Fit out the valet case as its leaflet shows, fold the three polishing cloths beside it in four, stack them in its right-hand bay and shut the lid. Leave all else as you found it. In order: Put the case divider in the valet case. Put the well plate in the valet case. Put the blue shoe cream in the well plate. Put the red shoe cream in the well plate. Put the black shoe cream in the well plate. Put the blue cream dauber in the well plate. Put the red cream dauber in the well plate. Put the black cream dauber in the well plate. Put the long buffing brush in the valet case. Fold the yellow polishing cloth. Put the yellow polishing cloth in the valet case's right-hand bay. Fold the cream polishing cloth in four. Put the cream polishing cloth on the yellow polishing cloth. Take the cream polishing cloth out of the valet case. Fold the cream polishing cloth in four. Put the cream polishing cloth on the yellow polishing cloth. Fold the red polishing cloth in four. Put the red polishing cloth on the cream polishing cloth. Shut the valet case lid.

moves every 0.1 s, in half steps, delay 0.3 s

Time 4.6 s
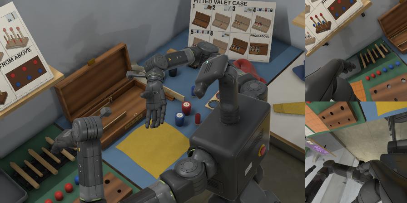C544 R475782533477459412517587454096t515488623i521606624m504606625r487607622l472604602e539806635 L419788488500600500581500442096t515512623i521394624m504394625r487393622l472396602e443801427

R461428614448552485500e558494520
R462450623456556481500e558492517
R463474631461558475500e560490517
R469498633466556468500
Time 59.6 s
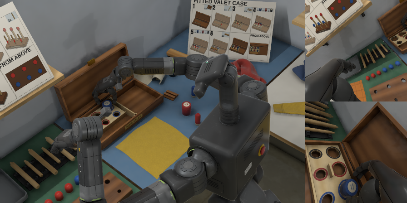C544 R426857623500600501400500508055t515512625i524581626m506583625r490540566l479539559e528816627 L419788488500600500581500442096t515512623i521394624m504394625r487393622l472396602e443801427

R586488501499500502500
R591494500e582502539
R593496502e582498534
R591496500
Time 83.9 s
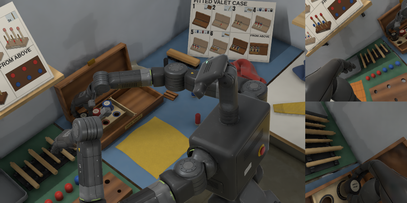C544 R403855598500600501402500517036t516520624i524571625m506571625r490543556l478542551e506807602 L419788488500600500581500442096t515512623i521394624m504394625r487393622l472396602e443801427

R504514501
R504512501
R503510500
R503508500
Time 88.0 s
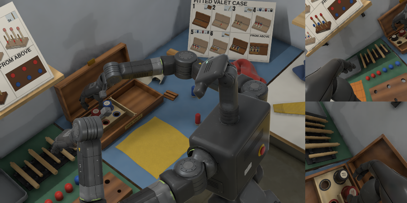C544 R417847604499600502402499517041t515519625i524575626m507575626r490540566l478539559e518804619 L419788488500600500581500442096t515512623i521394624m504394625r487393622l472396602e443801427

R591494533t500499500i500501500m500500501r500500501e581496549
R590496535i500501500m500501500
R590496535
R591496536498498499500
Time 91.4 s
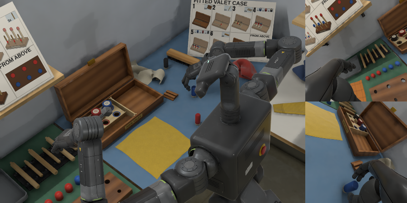C544 R527862646500600500400500496035t515522624i524571625m506572625r490540566l479539559e625800629 L419788488500600500581500442096t515512623i521394624m504394625r487393622l472396602e444801427

Rt500503500i500495500m500495500
Rt500504500i500495500m500495500
Rt500501500i500495500m500495500
Ri500499500m500499500
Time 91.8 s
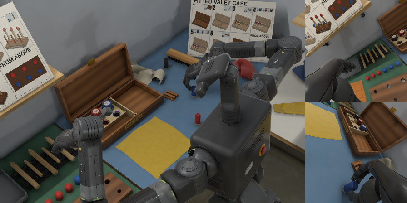C544 R527862646500600500400500496022t515527624i524564625m506565625r490540566l479539559e625800629 L419788488500600500581500442096t515512623i521394624m504394625r487393622l472396602e444801427

R500500500t500506499i499498499m500499499r500500499
Rt501512497i499497498m500497498r500500497l500500498
Rt501513497i499495498m499495498
Rt501511497r500500497l501500497
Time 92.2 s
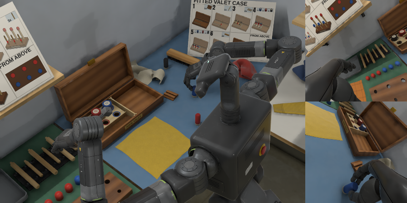C544 R527862646500600500400500496019t515526625i524560626m507561626r490540566l479539559e625800629 L419788488500600500581500442096t515512623i521394624m504394625r487393622l472396602e444801427

Rt501511497i499493498m500494497r500500497
Rr500500497l501501497
R498500499m500494498r500500497
R496500499
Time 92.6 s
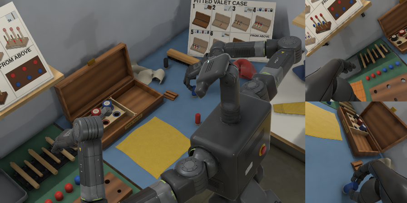C544 R527862646500600500400500496017t515529624i524561625m506561625r490540563l479539557e625800629 L419788488500600500581500442096t515512623i521394624m504394625r487393622l472396602e444801427

Rr500501497l500500498
hold
hold
R500486500r500501498l500501499
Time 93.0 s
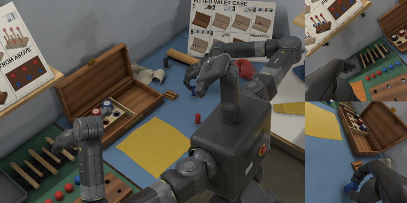C544 R527862646500600500400500496017t515529624i524561625m506561625r490540560l479540554e624800630 L419788488500600500581500442096t515512623i521394624m504394625r487393622l472396602e444801427

R500472500
R500452500
R498440499r499501499l500501499
R491438498
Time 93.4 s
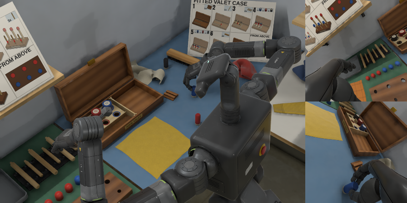C544 R527862646500600500400500496017t515529624i524561625m506561625r490541558l479540552e624800630 L419788488500600500581500442096t515512623i521394624m504394625r487393622l472396602e444801427

R479444494
R461458488
R444474484
R430488478
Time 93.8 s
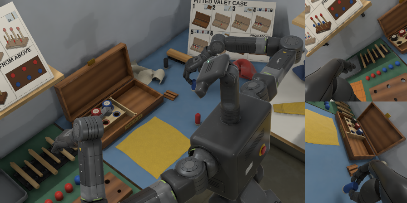C544 R526851646500600500400500496017t515529624i524561625m506561625r490542556l478542551e625799629 L419788488500600500581500442096t515512623i521394624m504394625r487393622l472396602e444801427

R425496476
R423498475e428508533
R423496475e428500530
R425494476e429502526
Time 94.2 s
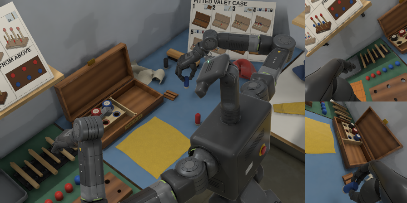C544 R516845643500600500400500496017t515529624i524561625m506561625r490542556l478542551e616801635 L419788488500600500581500442096t515512623i521394624m504394625r487393622l472396602e444801427

R426496475
R426498475
R426498475
R426496475
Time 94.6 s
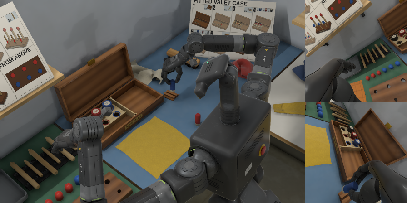C544 R499844638500600500400500496017t515529624i524561625m506561625r490542556l478542551e601803641 L419788488500600500581500442096t515512623i521394624m504394625r487393622l472396602e443801427

R425496472502502501500
R427498470500504500500
R429498467500506500500
R429498467502506501500e425494495
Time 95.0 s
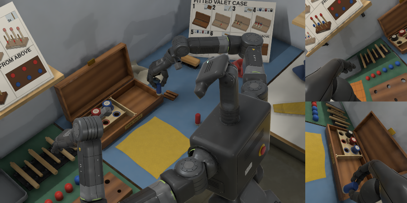C544 R483844632500600500400500496017t515529624i524561625m506561625r490542556l478542551e584804644 L419788488500600500581500442096t515512623i521394624m504394625r487393622l472396602e443801427

R430498466502506501500
R430498466502508501500
R430500466500508500500
R430498466500508500500
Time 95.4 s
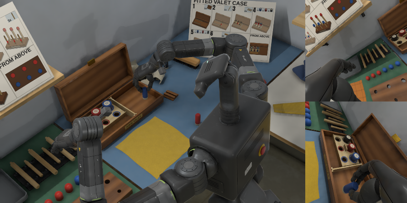C544 R468844626501600500400501500017t515529624i524561625m506561625r490542556l478542551e568804644 L419788488500600500581500442096t515512623i521394624m504394625r487393622l472396602e443801427

R432500467500506503500
R431502471500506503500
R433508478
R447520486
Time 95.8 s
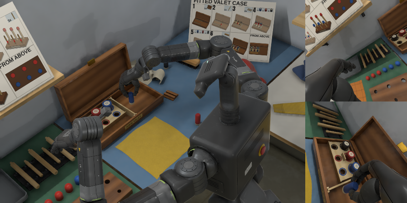C544 R453844619501600500400501505017t515529624i524561625m506561625r490542556l478542551e552804640 L419788488500600500581500442096t515512623i521394624m504394625r487393622l472396602e444801427

R467532494e468510482
R487536500e486510492
R497528500
R502518501
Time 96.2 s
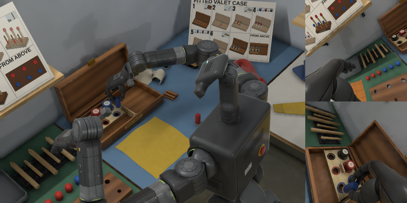C544 R438847613501600500400501508017t515529624i524561625m506561625r490542556l478542551e538805634 L419788488500600500581500442096t515512623i521394624m504394625r487393622l472396602e444801427

hold
hold
hold
hold
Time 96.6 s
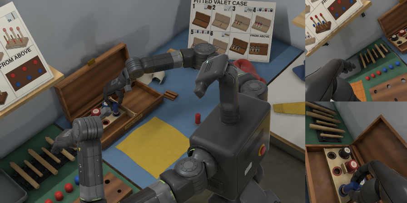C544 R436853613500600500400500508017t515529624i524561625m506561625r490542556l478542551e537807633 L419788488500600500581500442096t515512623i521394624m504394625r487393622l472396602e444801427

hold
R504496501
R506496502
R506496502
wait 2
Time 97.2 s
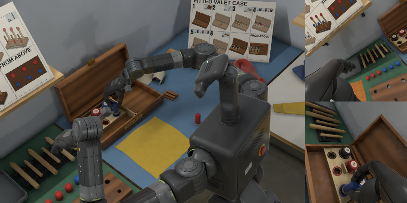C544 R436853613500600500400500508017t515529624i524561625m506561625r490542556l478542551e537807633 L419788488500600500581500442096t515512623i521394624m504394625r487393622l472396602e444801427

R503500500
R501504498500502503500
R501508498
R503510500
R503510500
